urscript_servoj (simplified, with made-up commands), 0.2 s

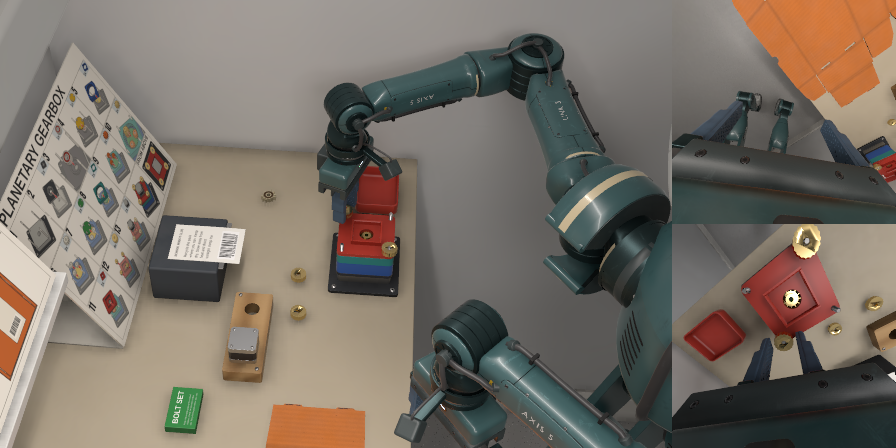R joints 79 118 -82 107 -86 87 -134, 214 -590 97, 0 0 -100, 84 54 0, 33. L joints 113 1 -88 79 112 -96 79, 410 -73 246, 0 0 -100, 0 -100 0, 110. Torso joints 318. Base. Camera 877 372 1268, -39 -58 -72, -84 54 2
right: servoj([1.3845, 2.0610, -1.4353, 1.8590, -1.4949, 1.5190, -2.3380])
right: rq_move(178)
left: servoj([1.9696, 0.0202, -1.5421, 1.3740, 1.9575, -1.6807, 1.3820])
left: rq_move(0)
set_torso([0.318])
set_base([0.000, 0.000, 0.0000])

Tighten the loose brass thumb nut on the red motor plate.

right: servoj([1.4200, 2.0594, -1.4590, 1.8607, -1.5109, 1.5299, -2.7102])
right: rq_move(225)
left: servoj([1.9675, 0.0203, -1.5437, 1.3762, 1.9557, -1.6781, 1.3832])
set_torso([0.320])
set_base([0.000, 0.000, 0.0001])
